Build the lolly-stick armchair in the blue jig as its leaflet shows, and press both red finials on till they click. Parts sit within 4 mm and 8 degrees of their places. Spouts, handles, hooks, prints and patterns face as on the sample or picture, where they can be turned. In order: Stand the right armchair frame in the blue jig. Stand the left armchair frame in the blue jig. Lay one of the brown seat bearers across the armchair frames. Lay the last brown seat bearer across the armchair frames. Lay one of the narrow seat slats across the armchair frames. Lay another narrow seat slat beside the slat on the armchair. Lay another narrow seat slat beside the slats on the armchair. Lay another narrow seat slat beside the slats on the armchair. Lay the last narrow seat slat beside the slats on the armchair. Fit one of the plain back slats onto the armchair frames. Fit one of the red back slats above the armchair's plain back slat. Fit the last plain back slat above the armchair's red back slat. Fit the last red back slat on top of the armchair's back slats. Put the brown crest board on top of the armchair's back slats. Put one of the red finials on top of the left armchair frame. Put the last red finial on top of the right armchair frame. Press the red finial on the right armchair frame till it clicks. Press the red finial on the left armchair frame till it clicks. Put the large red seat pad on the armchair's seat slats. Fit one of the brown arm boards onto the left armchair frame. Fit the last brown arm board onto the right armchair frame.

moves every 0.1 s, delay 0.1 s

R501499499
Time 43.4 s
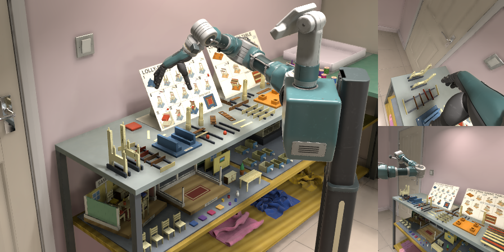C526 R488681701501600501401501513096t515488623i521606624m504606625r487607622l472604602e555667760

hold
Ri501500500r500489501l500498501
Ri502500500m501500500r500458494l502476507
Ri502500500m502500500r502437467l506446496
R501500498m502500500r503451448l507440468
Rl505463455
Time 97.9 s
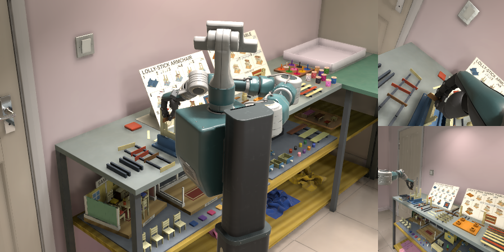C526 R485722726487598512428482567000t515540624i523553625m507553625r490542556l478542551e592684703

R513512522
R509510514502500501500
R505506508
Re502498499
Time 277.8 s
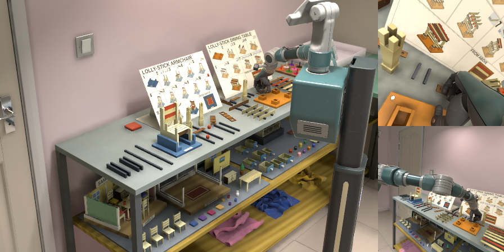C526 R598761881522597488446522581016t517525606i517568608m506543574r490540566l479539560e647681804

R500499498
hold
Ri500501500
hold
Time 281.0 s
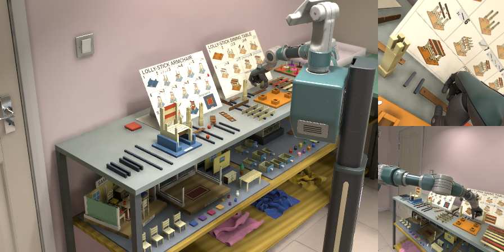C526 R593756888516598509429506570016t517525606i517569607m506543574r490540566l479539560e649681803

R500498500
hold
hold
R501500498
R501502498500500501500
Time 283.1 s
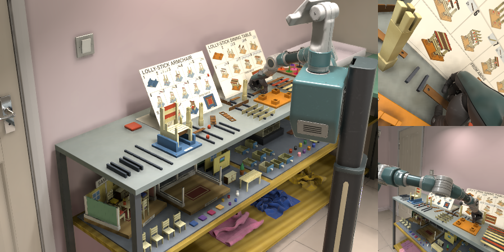C526 R593763889514598512428502569016t517525606i517569607m506543574r490540566l479539560e646683804

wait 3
Rt500503500i500497500
R500499497t500505500i501495500
hold
Ri501495500
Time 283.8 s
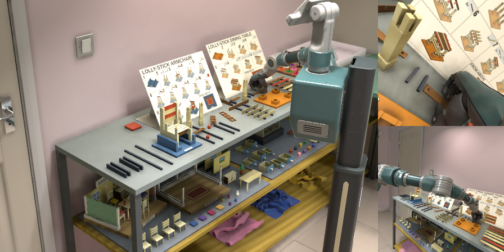C526 R593763889514598512428502569011t517528606i518565608m506543574r490540566l479539560e647683804

Ri500495500
Rt500502500i500495500
Rt500503500i500495500
Rt500503500i501495500
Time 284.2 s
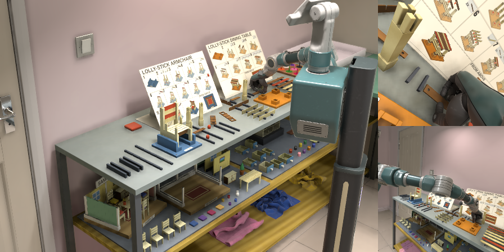C526 R593763889514598512428502569006t517531606i518560608m506543574r490540566l479539560e647683804

Rt500500499i500498499l500500499
Rt501503498i501496497m500500497r500500497l501500497
hold
Rt500505498i501495497m500500497r500500497l501500497
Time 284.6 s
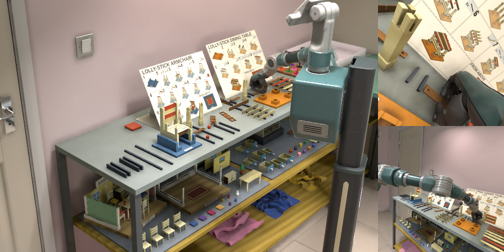C526 R593763889514598512428502569005t518531606i518560608m506543573r490540564l479539558e647683804

Rm500500497r500500497l500500497
R500500498m500500497r500500497
Rm500500497r500500497l500501498
Ri501494498m500500497r500501497l500501498
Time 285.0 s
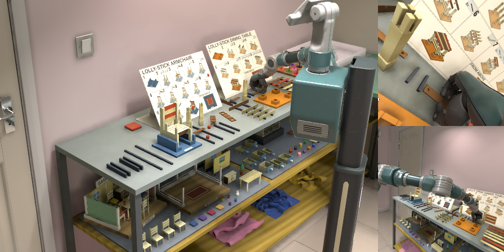C526 R593763889514598512428502569005t518532607i518560608m506543569r490540561l479539555e647683804

hold
Rm500501498l500501499
Rm500501498r499501499l500501499
R500498497
R500494497
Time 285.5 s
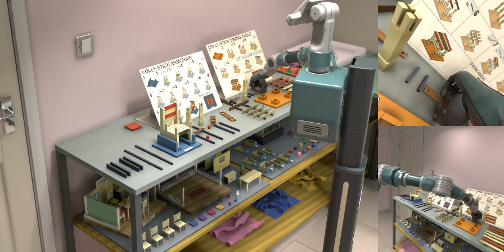C526 R593763889514598512428502569005t518532607i518560609m506544565r490541558l478541552e647683804

R500487497
R501476496
R501467493
R501459487
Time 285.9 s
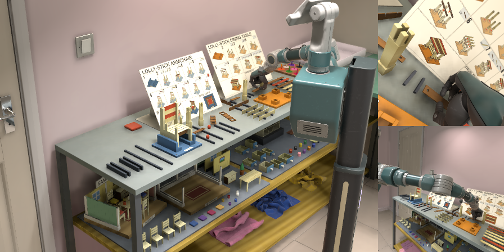C526 R593757888514598512428502569005t518532607i518560609m506544565r490542558l478541552e649681803

R500454480
R497456475
R490462472
R480470467
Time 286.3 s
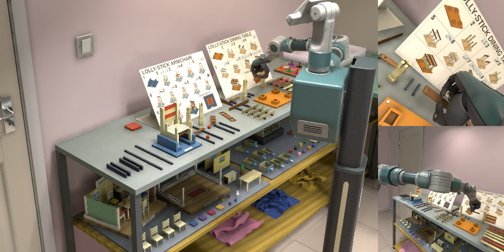C526 R592739880514598513428501569005t518532607i518560609m506544565r490542558l478541552e659676800

R472477462
R467483459
R466488457500500500500
R465491457
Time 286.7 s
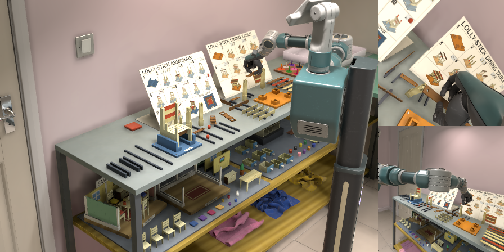C526 R579730865514598513428501569005t518532607i518560609m506544565r490542558l478541552e661674799

R466491457
R466491456
R466491456500500500500
R465492457
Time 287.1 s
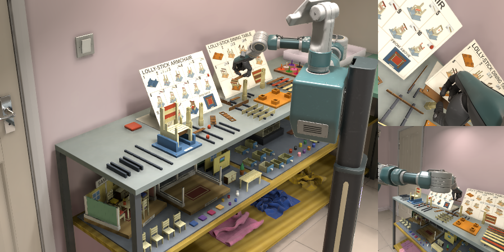C526 R565726847514598513428501569005t518532607i518560609m506544565r490542558l478541552e657676801

R465491457
R466491457
R466491456
R466491456
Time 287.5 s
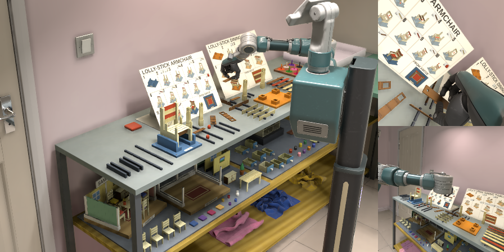C526 R550723829513598513428501569005t518532607i518560609m506544565r490542558l478541552e646679804

R466491457501500500500e461502506
R466491457e459500504
R466490457e457500502
R466492457
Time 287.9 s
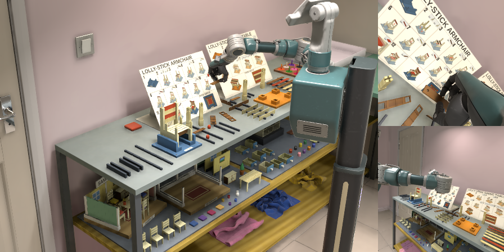C526 R534719811513598514428500569005t518532607i518560609m506544565r490542558l478541552e629681807

R466492457500499501500
R466492457
R466491457
R466490457
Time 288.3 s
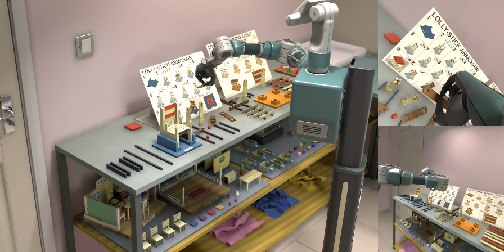C526 R520716793512598514427499569005t518532607i518560609m506544565r490542558l478541552e608682805

R466491456e451495483
R466491457
R466491457501500501500
R466493457
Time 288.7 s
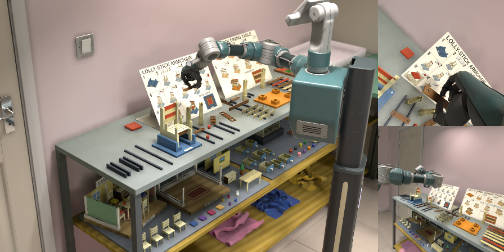C526 R505712775512598514427500569005t518532607i518560609m506544565r490542558l478541552e587681798

R467494457
R469497460
R472501464e468496472
R477504470
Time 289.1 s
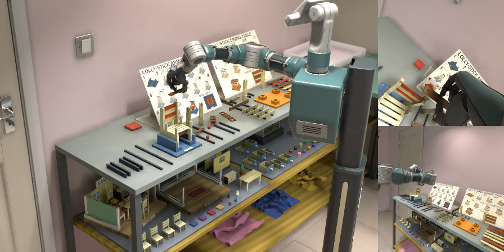C526 R490711758512598514428499569005t518532607i518560609m506544565r490542558l478541552e569680786

R482505477
R488505484
R493504490
hold
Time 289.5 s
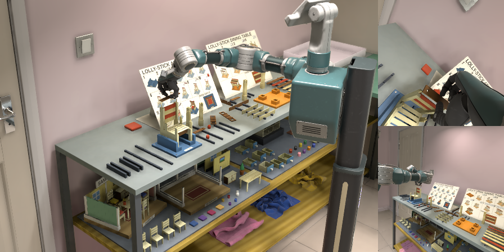C526 R483713749512598514427499569005t518532607i518560609m506544565r490542558l478541552e560680777

hold
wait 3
R501500499
hold
hold
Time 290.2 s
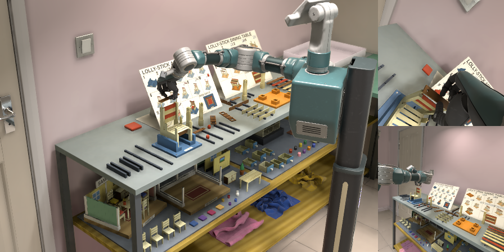C526 R483714749512598514427499569005t518532607i518560609m506544565r490542558l478541552e560680776

hold
R501501499
R501503500499501501500
R501505500498501502500
R501505500498501502500
R501505499499501501500
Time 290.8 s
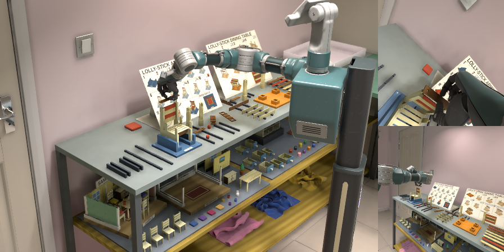C526 R483715750511599513428499570005t518532607i518560609m506544565r490542558l478541552e560681777

R501504497
R501504497
R501503498
R501502499
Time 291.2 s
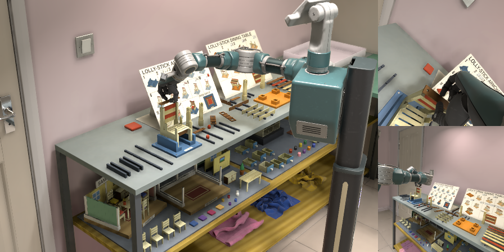C526 R483717749510599512429499570005t518532607i518560609m506544565r490542558l478541552e561683777

R500502500
R499502500
R501502499
R502503497
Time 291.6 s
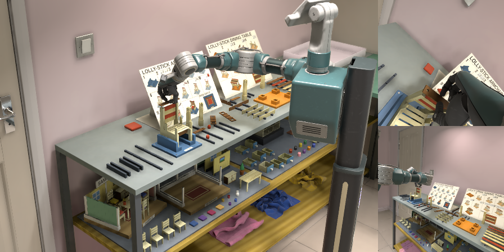C526 R483718750510599512429499570005t518532607i518560609m506544565r490542558l478541552e561683777

R501504498
R500505499
R500505499
hold
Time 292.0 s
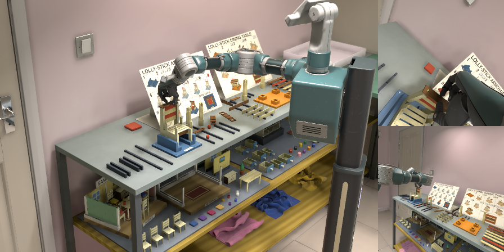C526 R483720750510599512429499570005t518532607i518560609m506544565r490542558l478541552e561684777

hold
hold
Rt500502499i500497498
Rt500499500i500499500
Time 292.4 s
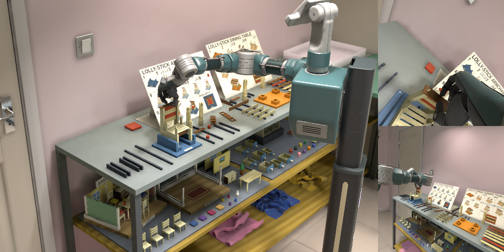C526 R483721750510599512429499570005t518532607i518560609m506544565r490542558l478541552e561685777

Ri500501500
Rt500498500i500502500
Rt500497500i500505500m500500501r500500501l500500501
Rt500493501i499508499m500499505r500500502l501498503
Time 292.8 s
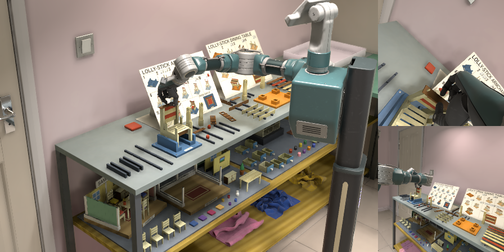C526 R483721750510599512429499570008t517530607i518561609m506544565r490542558l478541552e561685777

Rt500496500m500499507
Rm500500506r501497504l501498503
Rm500500504r500498504l500499503
Rm500500503l500500502
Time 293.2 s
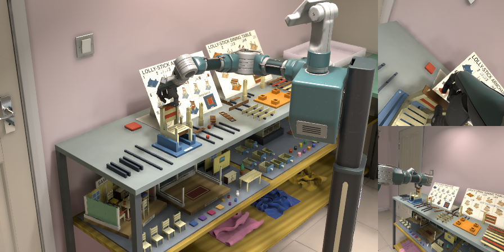C526 R483721750510599512429499570016t518525607i517569608m506544572r490540562l479539556e561685777

Rr500500502l500500502
Rr500500502
R501497499l500500502
R501493498r500501501
R500490498r500501501
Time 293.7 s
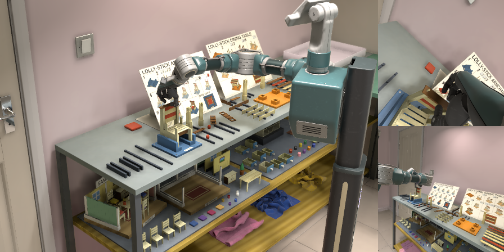C526 R483721750510599512429499570016t517525607i517569608m506543574r490539565l478538559e561684777

R500489498
R500491498
hold
hold
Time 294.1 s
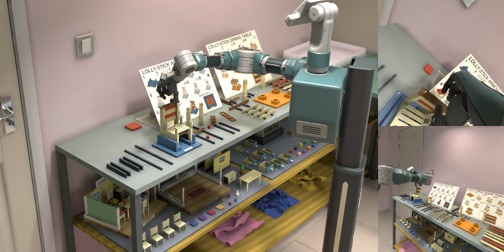C526 R483717749510599512429499570016t517525607i517569608m506543574r490540566l478539560e560683777

hold
Rt500499501i500501502
Rt500494508i498508510
Rt500481516i497522516
Rt499471515i498529513
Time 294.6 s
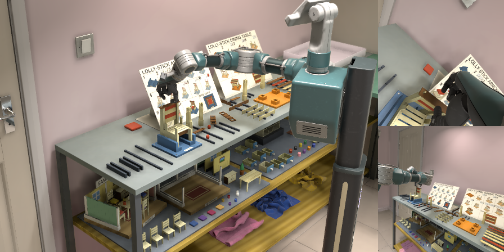C526 R483716749510599512429499570023t518521612i516575616m506543574r490540566l478539560e560682777

Rt500472507i500522505
Rt498482500i501512499
Ri501506499
Rt498496499
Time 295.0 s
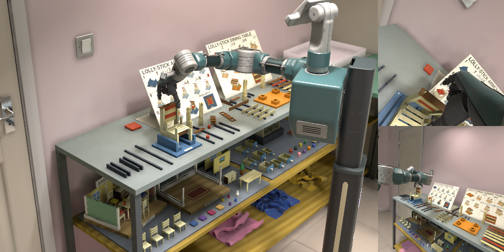C526 R483716749510599512429499570068t516490623i515603624m506543574r490540566l478539560e560683777

hold
Rt500501500i500499500
R503497499500500501500t500512501i500495501
R507494500t500517502i500490501
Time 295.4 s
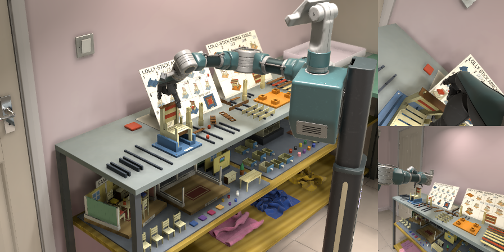C526 R483716749510599512429499570068t515489623i515602625m506543574r490540566l478539560e560683777

R514488503499499501500t500516501i500491500e510495511
R521482505498498501500t500513500i500493499e515493516
R528482507498498501500t500511500i500492499e521487522
R534487508497497502500t500512500i500490500e527488525
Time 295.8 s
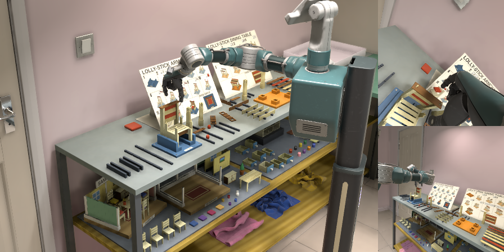C526 R489711751508599510427499569042t515509624i515590626m506543574r490540566l478539560e564681781

R537499509497497502500t500511500i500488500e532496527
R538514509497497502500t500509500i500488500
R535531508497497501500t500508500i500488500
R532539508497498501500t500499500i500498500
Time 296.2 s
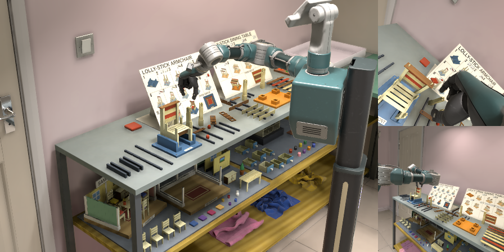C526 R505713755504600506425499566022t515522625i515575626m506543574r490540566l478539560e578679792

R529546507497498501500t500504499i500494499m500500498r500500498l501501498
R526548506498498501500t500503500i500495500m500500501r500500501l501501500
R524546505498498501500t500503499i500496499m501500500r499500500
R522543505498498501500t500504499i500495499m500500498r500501498l500500498
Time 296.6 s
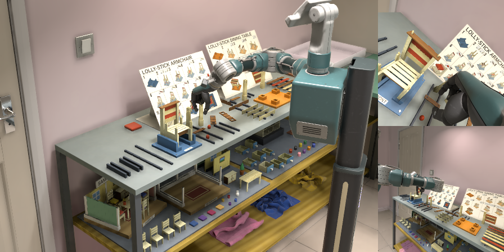C526 R516733759502600502423500563015t515526624i516568625m506543574r490540566l479539559e592689799

R518537504498498501500t500501500i500499500m500501500r500500501l500499500
R514531502t500504500i500496500m500500499r500500499l500500499
R509523501m500500497r500500497l500501498
R504516500t500498500i500501500m500500501r500500501l500500501
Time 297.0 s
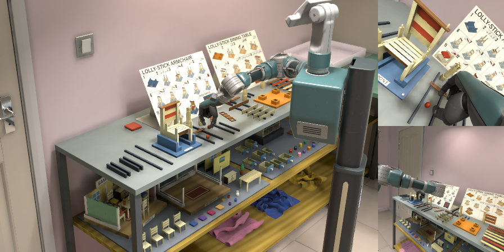C526 R524748760501600500421500562010t515529624i516565625m507544573r490540565l479539558e603696802

R501509499t500497501r500500502l500500502
Rl500500502
Ri499501500
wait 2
R500500498
R500503498
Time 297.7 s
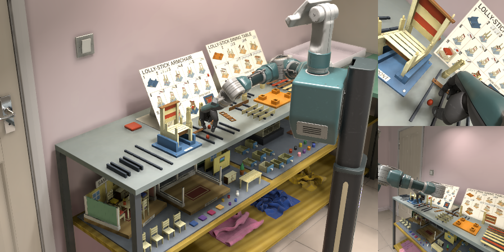C526 R524751760501600500421500562014t515527625i515567625m507544574r490540566l478539559e604698802

R500505498
R500505498
R499505497
R499505497
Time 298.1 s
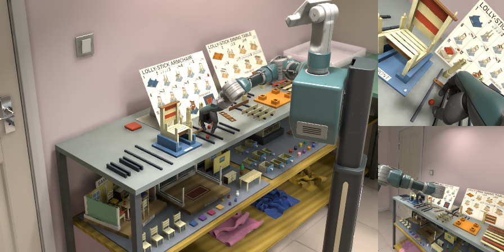C526 R524753760501600500421500562014t515527625i515567625m507544574r490540566l478539559e604699801

R500505498
R501505499
R501506499
R500506499
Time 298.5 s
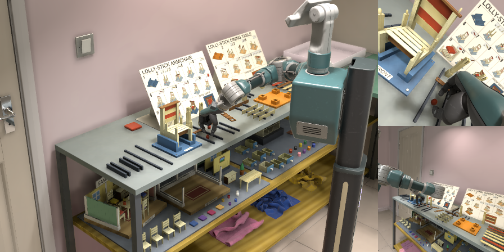C526 R523755760501600500421500562014t515527625i515567625m507544574r490540566l478539559e603700801

R500506499
R500505498
R501505498
R501504499
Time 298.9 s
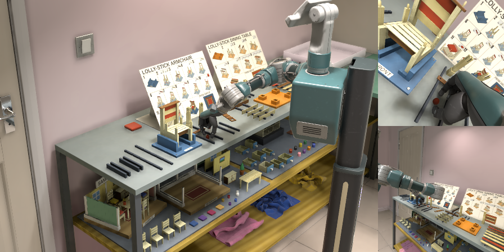C526 R523758760501600500421500562014t515527625i515567625m507544574r490540566l478539559e603702801

R500503499
R500502499
hold
hold
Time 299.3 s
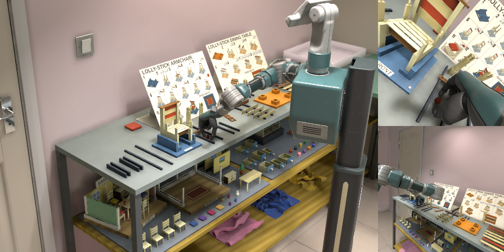C526 R523759760501600500421500562013t515527625i515567625m507544574r490540566l478539559e603702800

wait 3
Rt500499499
hold
Rt500502500
R501499499t500504500i500497500
R501498499
Rt500504500i500496500
Rt500503500i501496500
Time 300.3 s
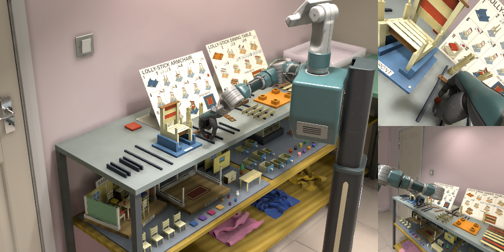C526 R523759760501600500421500562010t515529624i515565625m507544574r490540566l478539559e604702801

Rt500503500
Rt499503500i500496500
Rt500503500
Rt500499500i499500500
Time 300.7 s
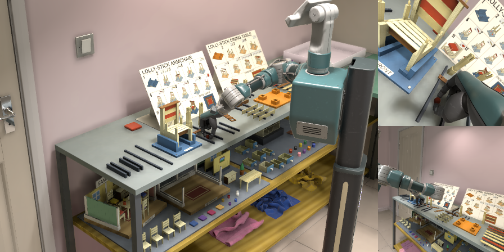C526 R523759760501600500421500562005t515533624i516561625m507544574r490540566l478539559e604702801

Rt501504499i501497499m500500499r500500499
Rt501505498i501495498m500500497r500500497l501500498
Rt501506499
R500496498t500505499m500500497r500500497l501500497
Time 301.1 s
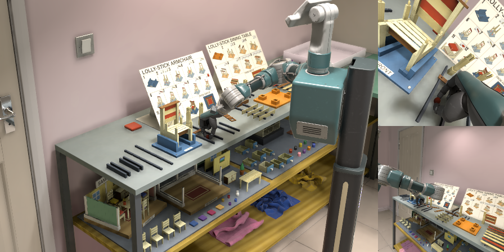C526 R523759760501600500421500562003t515533624i516560625m507544573r490540565l478540559e604702801

R500491498m500500497r500500497
R498482498t500503499i500497500m500500497l500500498
R495474497m500500497r500501498l500501498
R488465494t499497501i499505501m500500504r500500504l500500503
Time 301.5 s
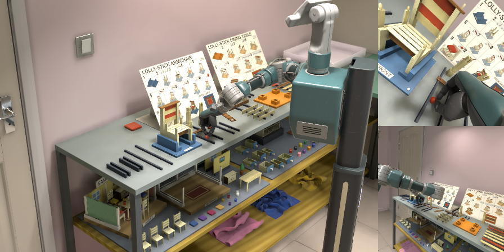C526 R523755759501600500421500562000t515538623i516556624m507544569r490540561l479540556e603701801

R485464492t500501501i500499501m499500507r500500506l500499505
R490478495
R497493498t500504500m500500502r500500502
Rt500504500i501495500
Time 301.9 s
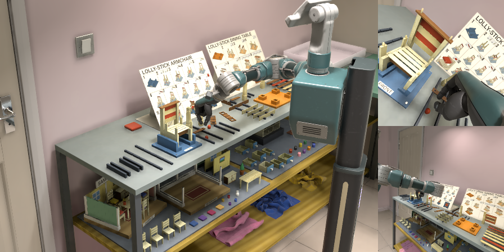C526 R518743757501600500421500562000t515538624i516557626m506544574r490540566l478539559e597697800

R501500499t500496500i500502500
R503504499t500489501i499510500
R505509499500501500500t500489500
R507515499500502500500i499508500
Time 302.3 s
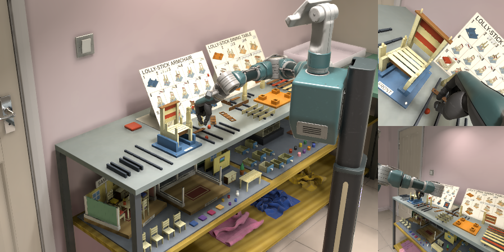C526 R518743758501600500421500562000t515535624i516557625m506544574r490540566l478539560e598697800

R508519499500503500500
R508517499
R506511499501502500500
R503505499
